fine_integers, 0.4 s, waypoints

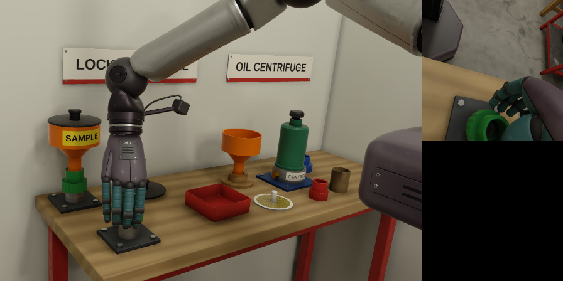R 541 247 67, 28 -10 -95, -88 36 -30, 67, tips 15 6 124, 21 88 125, 4 88 125, -12 88 122, -28 90 109. Base. Camera -126 599 408, 76 -60 -26, -60 -80 9
54128,24660,6660,-16380,24405,-3644,6670,1530,587,12429,2111,8758,12545,404,8755,12535,-1242,8812,12176,-2802,8993,10884,0,0,0

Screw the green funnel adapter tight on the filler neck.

54349,24309,6933,-24414,13164,-2726,5093,1538,1410,12435,2107,8036,12546,406,8043,12537,-1239,8071,12176,-2701,8441,10952,-15,-4,0
